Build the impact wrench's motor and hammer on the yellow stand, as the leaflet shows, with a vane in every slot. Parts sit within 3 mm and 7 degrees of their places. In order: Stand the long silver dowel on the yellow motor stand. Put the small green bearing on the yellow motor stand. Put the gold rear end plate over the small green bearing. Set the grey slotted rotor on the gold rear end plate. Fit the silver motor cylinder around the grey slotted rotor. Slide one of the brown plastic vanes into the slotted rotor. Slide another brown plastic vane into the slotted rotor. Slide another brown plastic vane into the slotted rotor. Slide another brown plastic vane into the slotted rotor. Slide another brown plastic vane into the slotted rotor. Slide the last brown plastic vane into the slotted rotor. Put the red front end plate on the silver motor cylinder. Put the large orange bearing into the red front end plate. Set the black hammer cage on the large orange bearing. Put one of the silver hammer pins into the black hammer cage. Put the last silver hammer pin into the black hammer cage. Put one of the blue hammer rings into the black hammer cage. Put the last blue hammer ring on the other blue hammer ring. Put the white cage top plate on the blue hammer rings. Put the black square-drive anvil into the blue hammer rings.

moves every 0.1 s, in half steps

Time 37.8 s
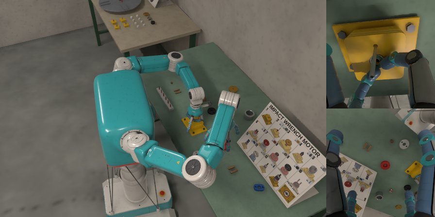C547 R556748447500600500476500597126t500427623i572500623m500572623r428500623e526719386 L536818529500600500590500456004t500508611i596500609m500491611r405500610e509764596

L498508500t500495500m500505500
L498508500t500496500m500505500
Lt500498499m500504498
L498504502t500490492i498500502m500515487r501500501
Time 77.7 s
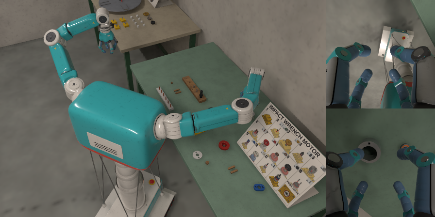C547 R614801545499600500439500579067t500460623i540500623m500540623r460500623e583742478 L413748605500600500587500550043t500528623i528500623m500472623r471500623e348720588

R549574504502520498500
R533564500502514498500
R516552499
R506536499500504500500
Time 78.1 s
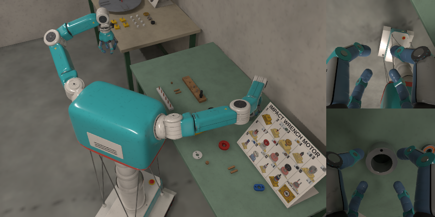C547 R620814545500600500446500584067t500460623i540500623m500540623r460500623e582750484 L413748605500600500587500550043t500528623i528500623m500472623r471500623e348720588

R500520500 L498498498
R498506500
hold
hold
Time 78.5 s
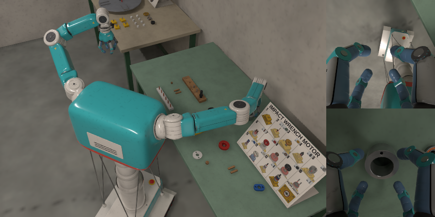C547 R620816546500600500447500585067t500460623i540500623m500540623r460500623e582752484 L413748605500600500587500550043t500528623i528500623m500472623r471500623e348720588

hold
R500496498 L500496498
hold
hold
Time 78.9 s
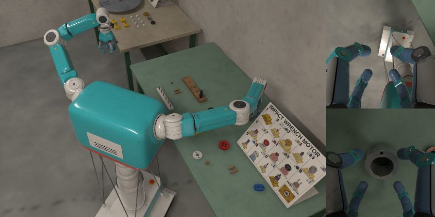C547 R620816546500600500447500585067t500460623i540500623m500540623r460500623e582752484 L413748605500600500587500550043t500528623i528500623m500472623r471500623e348720588

R498504502500502500500
R497514505500506500500
R496524503
R498530500
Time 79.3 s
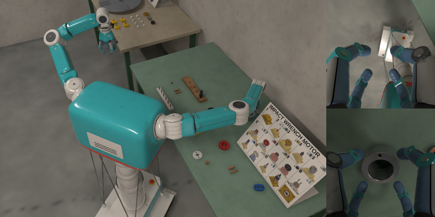C547 R619821546500600500449500586067t500460623i540500623m500540623r460500623e581754485 L413748605500600500587500550043t500528623i528500623m500472623r471500623e348720588

R500524498
R500514498
hold
hold
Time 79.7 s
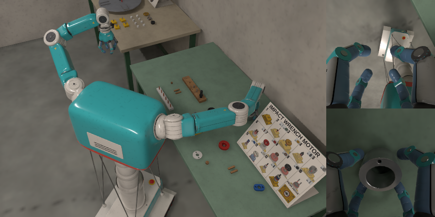C547 R619824546500600500449500586067t500460623i540500623m500540623r460500623e581756486 L413748605500600500587500550043t500528623i528500623m500472623r471500623e348720588

hold
Rt500505500i495500500m500495500r505500500
hold
Ri495500500m500495500r505500500
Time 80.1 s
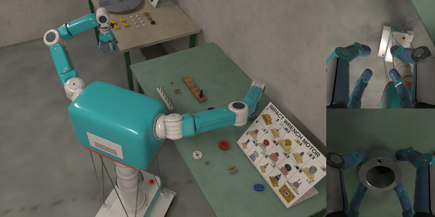C547 R619824546500600500449500586060t500464623i537500623m500537623r463500623e581756486 L413748605500600500587500550043t500528623i528500623m500472623r471500623e348720588

Rt500505500i495500500m500495500r505500500
Ri495500500m500495500r501500500
Rt500502500i495500499m500495499r505500499
Rt500509497i485500495m500485495r516500495
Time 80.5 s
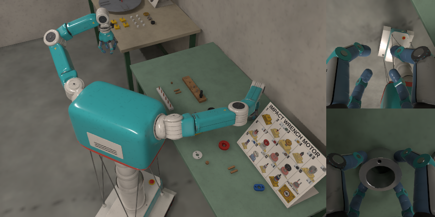C547 R619824546500600500449500586057t500465623i535500623m500535624r465500623e581756486 L413748605500600500587500550043t500528623i528500623m500472623r471500623e348720588

R500498500t500517495i476500491m500475491r526500491
Rt500519493i473500489m500473489r528500489
hold
hold
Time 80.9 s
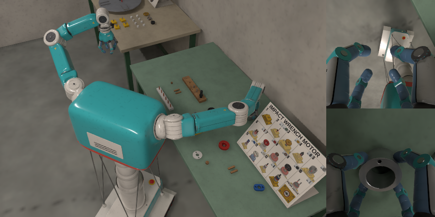C547 R619824546500600500449500586054t500466623i533500623m500534623r466500623e581756486 L413748605500600500587500550043t500528623i528500623m500472623r471500623e348720588

hold
hold
hold
R498488498
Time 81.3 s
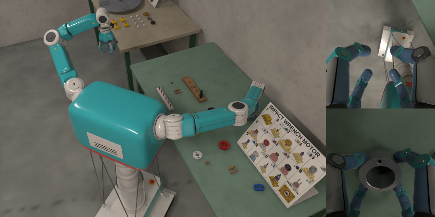C547 R619824546500600500449500586054t500466623i533500623m500534623r466500623e581756486 L413748605500600500587500550043t500528623i528500623m500472623r471500623e348720588

R498476498
R500454500
R498432498
R489418498500494500500
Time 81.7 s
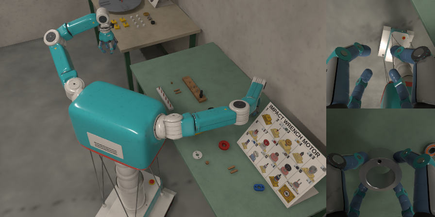C547 R619815546500600500448500586054t500466623i533500623m500534623r466500623e582752485 L413748605500600500587500550043t500528623i528500623m500472623r471500623e348720588

R475422494500484500500
R456440491500468500500e504460465
R437456488500452500500
R416464484500438500500
